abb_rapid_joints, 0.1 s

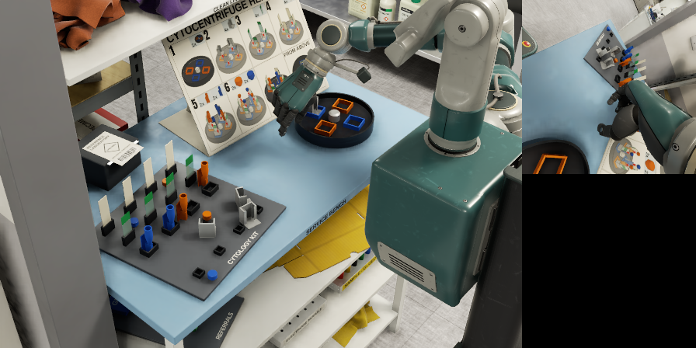R joints 85 63 -97 88 123 -56 -88, 556 -238 95, 27 1 -96, -8 100 -1, 29, tips 15 16 124, 15 77 125, 6 44 74, -10 40 66, -22 39 59. Torso joints 690. Base. Camera -343 834 1113, 52 -56 -64, -74 -68 0
MoveAbsJ [85.3,62.8,-97.1,88.3,123.0,-55.7,-88.5], vmax, fine, tool0;
g_MoveTo 28.7;
Set_thumb [14.8,16.5,124.4];
Set_index [15.1,76.7,125.4];
Set_middle [6.3,43.7,73.9];
Set_ring [-10.2,40.2,65.6];
Set_little [-21.6,38.8,59.4];
Set_torso [690.1];
Set_base [0.0,0.0,0.0];

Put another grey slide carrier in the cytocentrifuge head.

MoveAbsJ [88.2,60.1,-101.1,95.5,118.4,-50.8,-73.6], vmax, fine, tool0;
g_MoveTo 28.9;
Set_thumb [14.9,16.4,124.5];
Set_middle [6.3,43.6,73.3];
Set_ring [-10.2,40.4,65.3];
Set_little [-21.2,38.6,58.9];
Set_base [0.0,-0.1,0.0];
